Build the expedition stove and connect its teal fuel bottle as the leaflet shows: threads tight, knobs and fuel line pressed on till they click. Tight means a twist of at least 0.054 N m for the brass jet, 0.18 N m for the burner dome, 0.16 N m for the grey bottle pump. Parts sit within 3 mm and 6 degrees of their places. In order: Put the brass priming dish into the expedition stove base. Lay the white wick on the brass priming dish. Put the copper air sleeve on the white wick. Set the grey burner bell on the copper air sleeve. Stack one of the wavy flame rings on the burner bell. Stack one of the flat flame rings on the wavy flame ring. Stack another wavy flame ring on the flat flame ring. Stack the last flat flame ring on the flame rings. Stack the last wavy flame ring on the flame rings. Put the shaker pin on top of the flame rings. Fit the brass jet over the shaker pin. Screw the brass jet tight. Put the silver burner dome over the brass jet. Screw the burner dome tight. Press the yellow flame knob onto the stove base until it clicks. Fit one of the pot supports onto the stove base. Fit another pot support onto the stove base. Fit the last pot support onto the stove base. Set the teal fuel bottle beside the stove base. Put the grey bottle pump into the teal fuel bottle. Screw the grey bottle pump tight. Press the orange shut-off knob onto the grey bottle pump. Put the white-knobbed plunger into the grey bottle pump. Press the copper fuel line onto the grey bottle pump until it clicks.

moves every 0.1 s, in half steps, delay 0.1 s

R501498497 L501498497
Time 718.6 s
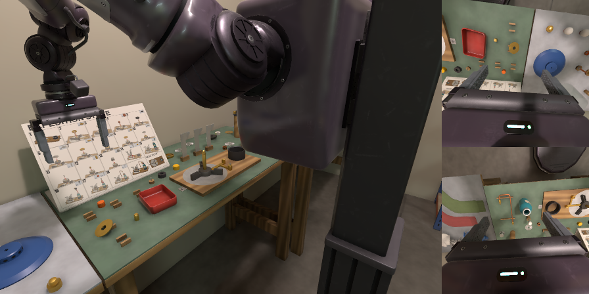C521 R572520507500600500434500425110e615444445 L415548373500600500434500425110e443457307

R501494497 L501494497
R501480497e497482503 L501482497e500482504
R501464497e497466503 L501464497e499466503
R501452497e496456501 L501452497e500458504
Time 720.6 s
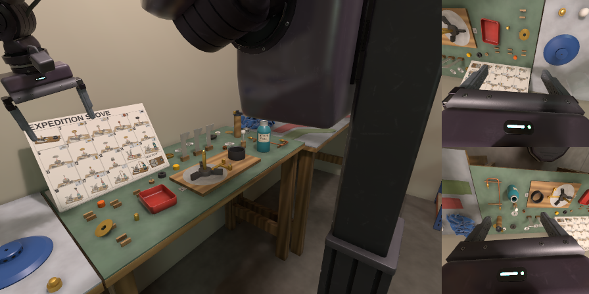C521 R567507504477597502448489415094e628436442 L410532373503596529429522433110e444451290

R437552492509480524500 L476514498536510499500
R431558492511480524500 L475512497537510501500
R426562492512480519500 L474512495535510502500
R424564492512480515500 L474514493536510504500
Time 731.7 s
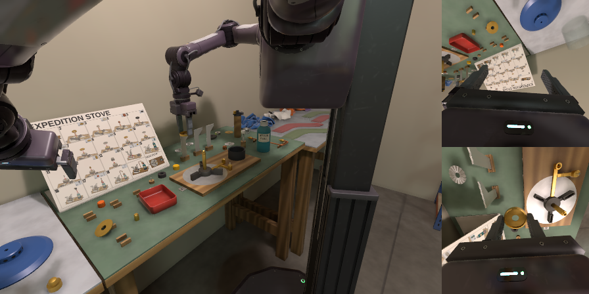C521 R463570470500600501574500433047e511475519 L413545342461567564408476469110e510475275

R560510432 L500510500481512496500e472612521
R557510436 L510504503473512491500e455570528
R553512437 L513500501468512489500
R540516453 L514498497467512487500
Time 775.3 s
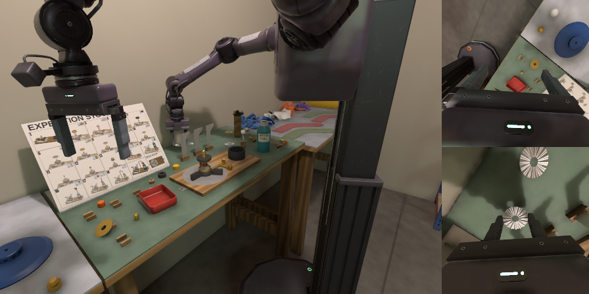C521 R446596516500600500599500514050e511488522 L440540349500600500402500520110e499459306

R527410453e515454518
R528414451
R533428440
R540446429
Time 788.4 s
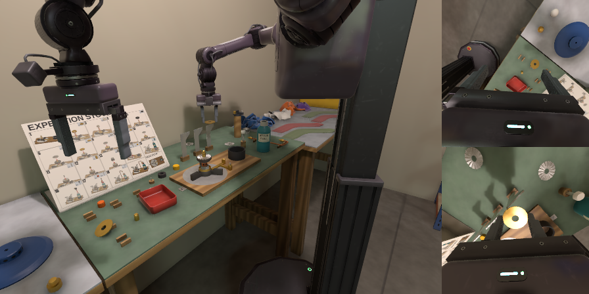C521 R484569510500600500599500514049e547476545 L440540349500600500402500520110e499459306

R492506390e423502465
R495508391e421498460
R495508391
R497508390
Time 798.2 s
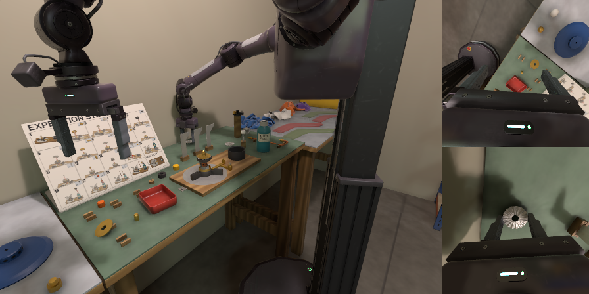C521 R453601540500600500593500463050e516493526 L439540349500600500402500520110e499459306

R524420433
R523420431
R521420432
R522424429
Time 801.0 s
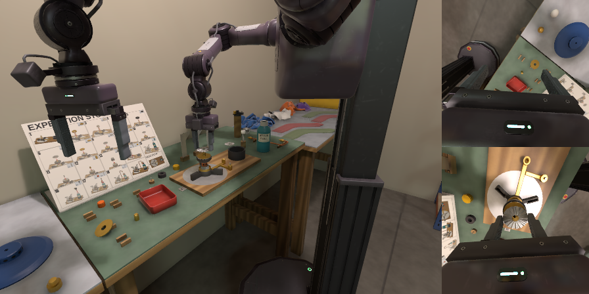C521 R481578447500600500593500463050e503478510 L440540348500600500402500520110e499458306

hold
R501502502
R501508502
R503522503
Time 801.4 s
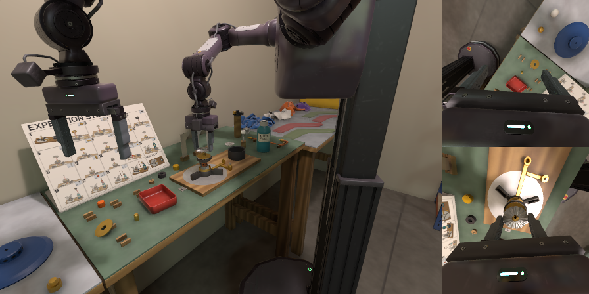C521 R481578447500600500593500463050e503478510 L440540348500600500402500520110e499458306

R503532501
R503522501
hold
R503500501
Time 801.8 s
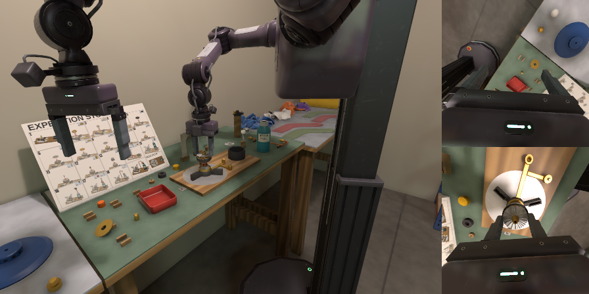C521 R481583447500600500593500463050e502481510 L440540348500600500402500520110e499458306

hold
R503500501500500500512
hold
hold
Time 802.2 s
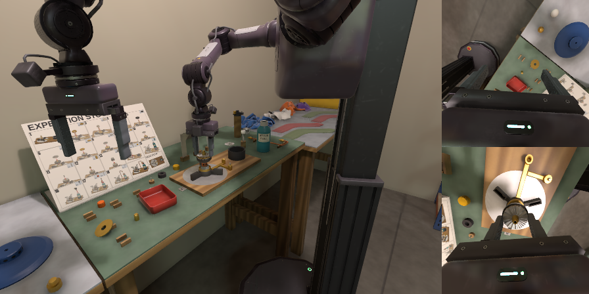C521 R481583447500600500593500463051e502481510 L440540348500600500402500520110e499458306

hold
R503494501
R503470501
R502448510
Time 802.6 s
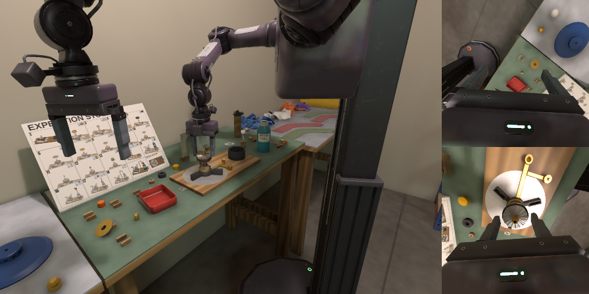C521 R481582447500600500593500463062e502481510 L440540348500600500402500520110e499458306

R495450544500498500500
R488460582500494500500e540464555
R484464600500494500500
R483466603500494500500
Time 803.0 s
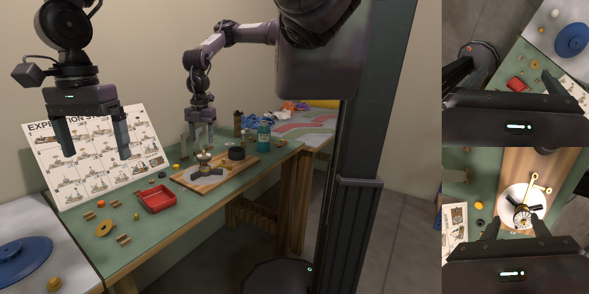C521 R479572459500600500594500465062e508474518 L440540348500600500402500520110e499459306

R483472603500492500500
R483478603500492500500
R483482603500494500500e546486536
R485484606500494500500e544486531
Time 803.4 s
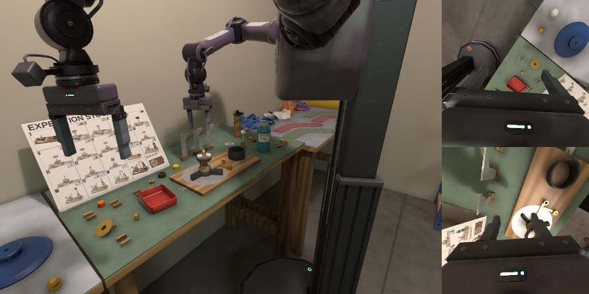C521 R475566482500600500596500471062e521470531 L440540349500600500402500520110e499459306

R485490606500494500500
R483496603502494499500
R486498589503494501500
R491498566501494502500
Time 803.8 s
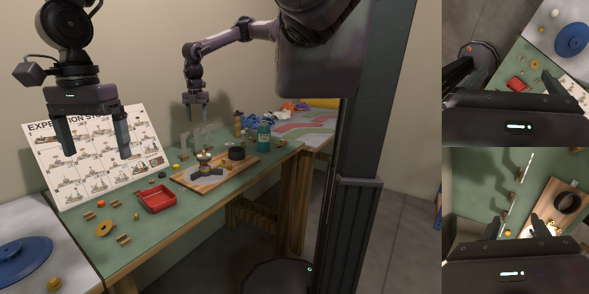C521 R471565505500600500597500475062e531468537 L440540349500600500402500520110e499458306

R496498536
R500498511
hold
hold
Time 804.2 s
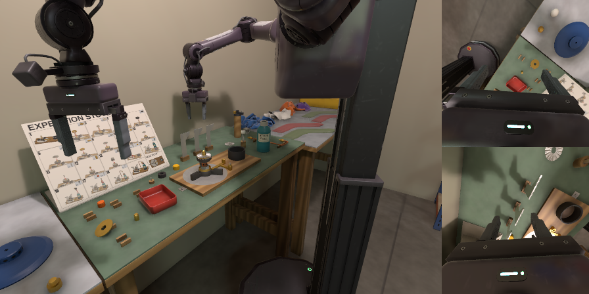C521 R470565512500600500597500477062e534469539 L440540349500600500402500520110e499458306

hold
hold
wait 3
B500500496
B501503484
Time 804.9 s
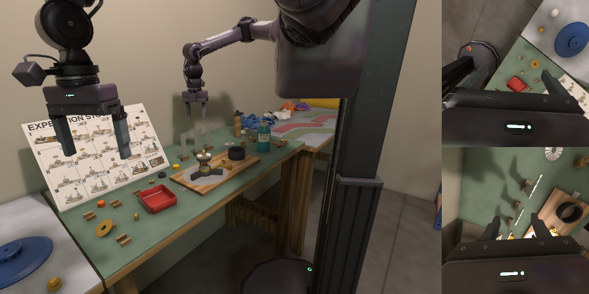C521 R469565512500600500597500477062e533469539 L440540349500600500402500520110e499458306

B502506467
R502500499 B503508452
B504510442
B505512437
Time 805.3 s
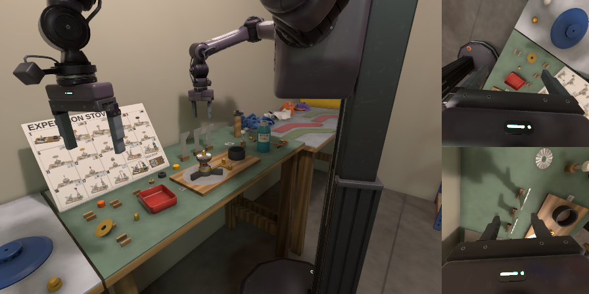C521 R478565519500600500595500468062e544469540 L433540359500600500404500529110e488458312

B505512436
B505510441
B504508450
B503506463
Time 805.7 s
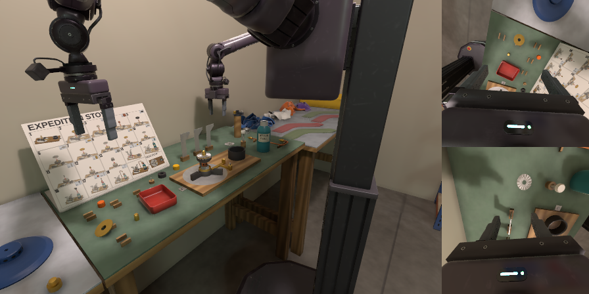C521 R496565531500600500587500451062e565469539 L422540383500600500412500547110e467458326

B501504479
hold
hold
hold
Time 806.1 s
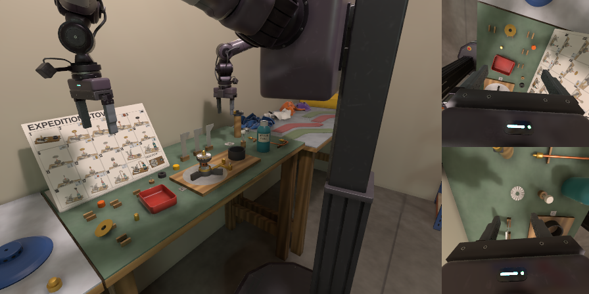C521 R504565535500600500583500444062e574469538 L419540393500600500415500553110e459458332

hold
hold
L501528491505502496500
L499560479511506494460
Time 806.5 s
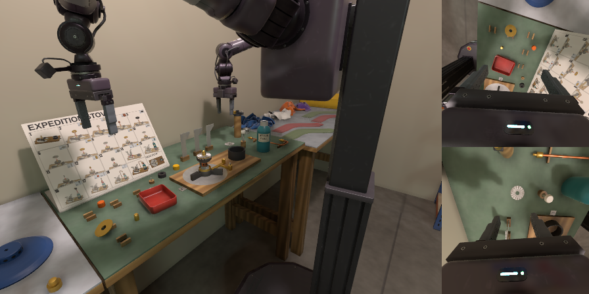C521 R504565534500600500583500444062e573469538 L419540392500600500415500553110e459458332

L497580469514508492460
L497588469515508490460
L497590469515508490500
L496590472515508490500e496550495
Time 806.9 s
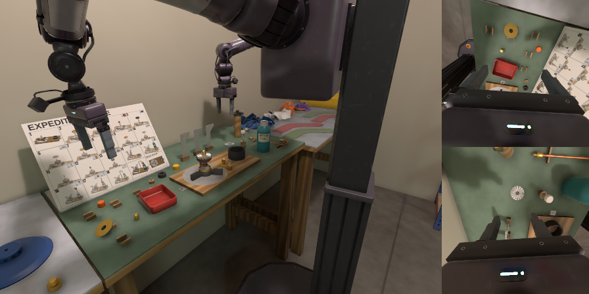C521 R504565534500600500583500444062e573469538 L418557387507599509418501558110e460466327

L496590472515508490467e494558500
L498592471514508491500e488544509
L498590471514506491500e485532523
L498588473514506491500e481538529
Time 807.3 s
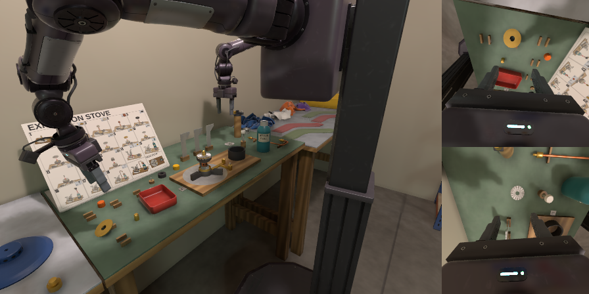C521 R504565534500600500583500444062e573469538 L416578381517597519422501563067e459477327

L499580475512506491500e482542532
L499566481511506494500
L500548489
L503530497502500499500
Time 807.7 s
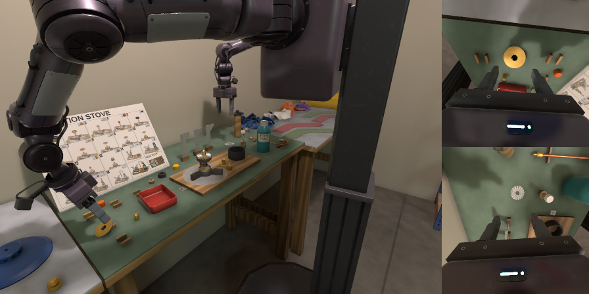C521 R504565534500600500583500444062e573469538 L415596375525593527425501567067e456485333

L504512500
hold
hold
hold
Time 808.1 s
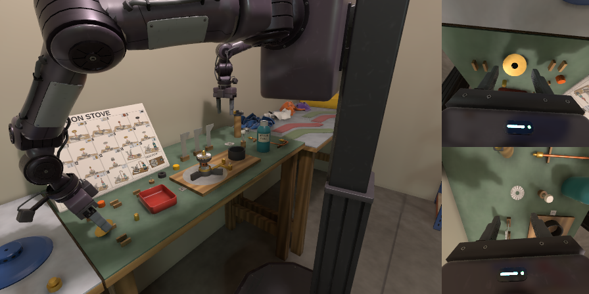C521 R504565534500600500583500444062e573469538 L416600375525593528426500567067e455487335

L504506499503500497500
L504514499506500493500
L504520499
L503518501
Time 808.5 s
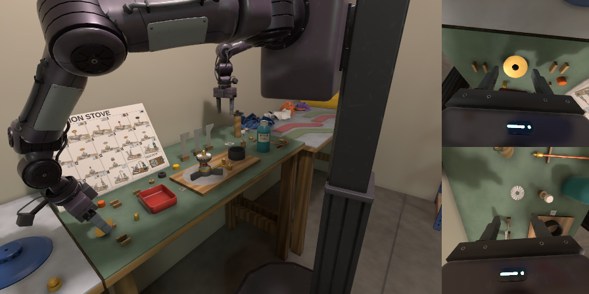C521 R504565534500600500583500444062e573469538 L416602374528591530425501567067e455489336

L504510500
hold
hold
L502498499500500500460
